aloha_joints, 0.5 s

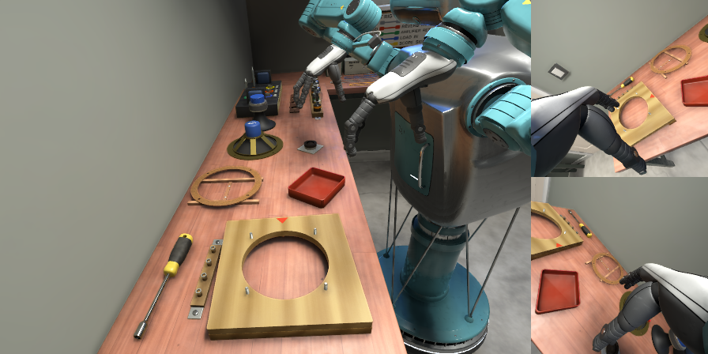R joints 138 26 -81 127 92 -98 101, 405 -58 1054, 0 0 -100, 100 0 0, 96, tips 15 -12 123, 21 106 124, 4 106 125. L joints 152 76 -86 133 101 -98 59, 390 289 1091, 0 0 -100, -100 0 0, 96, tips 15 12 123, 21 -106 124, 4 -106 125. Torso joints 177. Base. Camera 606 700 1310, -3 -85 -53, -99 10 -10
[2.647, 1.323, -1.504, 2.330, 1.764, -1.711, 1.021, 1.00, 0.015, 0.012, 0.123, 0.021, -0.106, 0.124, 0.004, -0.106, 0.125, 2.415, 0.453, -1.418, 2.219, 1.606, -1.703, 1.764, 1.00, 0.015, -0.012, 0.123, 0.021, 0.106, 0.124, 0.004, 0.106, 0.125, 0.177, 0.000, 0.000, 0.000]

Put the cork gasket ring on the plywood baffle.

[2.647, 1.317, -1.504, 2.329, 1.765, -1.712, 1.027, 1.00, 0.015, 0.012, 0.123, 0.021, -0.106, 0.124, 0.004, -0.106, 0.125, 2.414, 0.459, -1.418, 2.222, 1.607, -1.702, 1.762, 1.00, 0.015, -0.012, 0.123, 0.021, 0.106, 0.124, 0.004, 0.106, 0.125, 0.177, 0.023, 0.119, 0.004]
